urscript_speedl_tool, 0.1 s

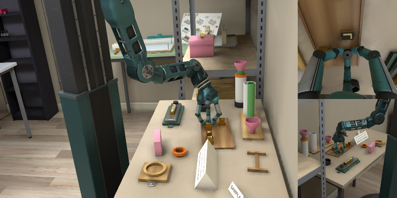R 200 622 1258, 0 100 0, -77 0 64, 23, tips 0 -20 152, 17 10 153, -17 10 153. Base. Camera 647, -4 36 93, 99 10 0

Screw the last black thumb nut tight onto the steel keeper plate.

speedl(in_tool([0.000, 0.000, 0.000, 0.00, 0.00, 0.00]), a=5)
rq_move(245)
set_thumb([0.000, 0.047, -0.021])
set_index([-0.053, -0.032, -0.031])
set_middle([0.061, -0.031, -0.041])
set_base([0.000, 0.000, 0.00])
